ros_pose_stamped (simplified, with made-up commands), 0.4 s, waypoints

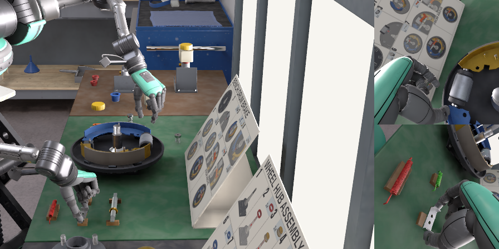R 572 -209 35, 25 8 -97, -36 93 -2, 25, tips 15 19 124, 15 75 125, 7 44 69, -10 40 61, -21 39 56. L 539 174 145, -2 2 -100, -96 26 3, 22, tips 15 -20 124, 15 -71 125, 6 -43 74, -10 -40 66, -21 -39 59. Base. Camera 1338 -1214 800, -40 83 -39, 90 44 2
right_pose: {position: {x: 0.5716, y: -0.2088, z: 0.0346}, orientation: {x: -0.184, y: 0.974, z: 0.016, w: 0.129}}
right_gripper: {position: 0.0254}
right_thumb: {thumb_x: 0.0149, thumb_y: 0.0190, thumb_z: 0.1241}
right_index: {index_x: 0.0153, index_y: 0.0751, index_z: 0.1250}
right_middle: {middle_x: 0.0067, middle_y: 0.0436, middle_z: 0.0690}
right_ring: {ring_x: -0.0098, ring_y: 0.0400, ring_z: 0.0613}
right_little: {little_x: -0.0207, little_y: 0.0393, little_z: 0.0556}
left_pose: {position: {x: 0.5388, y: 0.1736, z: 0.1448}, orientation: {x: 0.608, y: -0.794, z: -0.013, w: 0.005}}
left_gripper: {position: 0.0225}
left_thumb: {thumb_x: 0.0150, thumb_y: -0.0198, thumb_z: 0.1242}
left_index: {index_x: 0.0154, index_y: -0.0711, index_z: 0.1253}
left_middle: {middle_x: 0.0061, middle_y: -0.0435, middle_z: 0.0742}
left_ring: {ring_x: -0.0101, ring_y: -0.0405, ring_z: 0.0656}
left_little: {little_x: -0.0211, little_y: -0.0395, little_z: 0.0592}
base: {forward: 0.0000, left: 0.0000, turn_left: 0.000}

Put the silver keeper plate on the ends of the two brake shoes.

right_pose: {position: {x: 0.5418, y: -0.1602, z: 0.0899}, orientation: {x: -0.201, y: 0.971, z: 0.018, w: 0.130}}
right_gripper: {position: 0.0105}
right_thumb: {thumb_x: 0.0153, thumb_y: 0.0306, thumb_z: 0.1222}
right_index: {index_x: 0.0164, index_y: 0.0642, index_z: 0.1230}
right_middle: {middle_x: 0.0064, middle_y: 0.0437, middle_z: 0.0646}
right_ring: {ring_x: -0.0098, ring_y: 0.0405, ring_z: 0.0579}
right_little: {little_x: -0.0211, little_y: 0.0404, little_z: 0.0525}
left_pose: {position: {x: 0.5524, y: 0.2701, z: 0.1038}, orientation: {x: 0.782, y: -0.623, z: -0.008, w: 0.006}}
left_gripper: {position: 0.0190}
left_thumb: {thumb_x: 0.0150, thumb_y: -0.0233, thumb_z: 0.1237}
left_index: {index_x: 0.0150, index_y: -0.0677, index_z: 0.1249}
left_middle: {middle_x: 0.0064, middle_y: -0.0439, middle_z: 0.0744}
left_ring: {ring_x: -0.0101, ring_y: -0.0404, ring_z: 0.0656}
left_little: {little_x: -0.0215, little_y: -0.0395, little_z: 0.0586}
